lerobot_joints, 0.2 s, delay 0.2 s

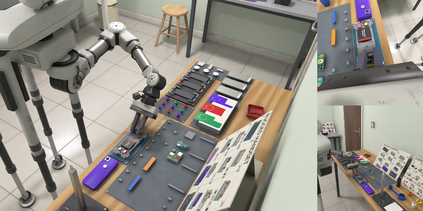R joints -89 99 97 130 42 61 75, 550 -3 34, -12 -70 -70, -99 16 0, 19. Torso joints 487. Base. Camera 918 -726 870, -26 71 -65, 93 37 3
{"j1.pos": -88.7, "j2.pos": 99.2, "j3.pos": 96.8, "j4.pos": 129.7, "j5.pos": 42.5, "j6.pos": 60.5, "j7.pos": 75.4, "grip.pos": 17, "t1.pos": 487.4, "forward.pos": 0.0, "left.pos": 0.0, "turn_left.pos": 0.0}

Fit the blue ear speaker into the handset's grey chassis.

{"j1.pos": -88.7, "j2.pos": 99.2, "j3.pos": 96.8, "j4.pos": 129.7, "j5.pos": 42.5, "j6.pos": 60.5, "j7.pos": 75.4, "grip.pos": 31, "t1.pos": 487.3, "forward.pos": -0.2, "left.pos": -0.2, "turn_left.pos": 0.0}
